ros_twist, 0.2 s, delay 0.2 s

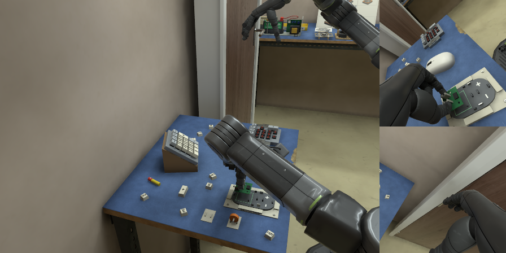R 507 -203 305, 1 0 -100, 100 -10 1, 96, tips 15 -12 123, 21 106 124, 4 106 125, -13 107 122, -28 104 102. L 463 269 55, 1 0 -100, -2 100 0, 5, tips 15 -34 124, 15 -62 125, 7 -45 62, -10 -43 55, -22 -42 51. Base. Camera 355 844 560, 34 -80 -50, -93 -36 -5

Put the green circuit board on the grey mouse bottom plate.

right_twist: {linear: {x: 0.000, y: 0.000, z: 0.000}, angular: {x: 0.00, y: 0.00, z: 0.00}}
right_gripper: {position: 0.096}
right_thumb: {thumb_x: 0.000, thumb_y: 0.000, thumb_z: 0.000}
right_index: {index_x: 0.000, index_y: 0.000, index_z: 0.000}
right_middle: {middle_x: 0.000, middle_y: 0.000, middle_z: 0.000}
right_ring: {ring_x: 0.000, ring_y: 0.000, ring_z: 0.000}
right_little: {little_x: 0.000, little_y: 0.000, little_z: 0.000}
left_twist: {linear: {x: 0.001, y: 0.002, z: -0.003}, angular: {x: 0.02, y: 0.01, z: 0.00}}
left_gripper: {position: 0.000}
left_thumb: {thumb_x: 0.000, thumb_y: 0.000, thumb_z: 0.000}
left_index: {index_x: 0.000, index_y: 0.000, index_z: 0.000}
left_middle: {middle_x: 0.000, middle_y: 0.000, middle_z: 0.000}
left_ring: {ring_x: 0.000, ring_y: 0.000, ring_z: 0.000}
left_little: {little_x: 0.000, little_y: 0.000, little_z: 0.000}
cmd_vel: {linear: {x: 0.000, y: 0.000}, angular: {z: 0.00}}
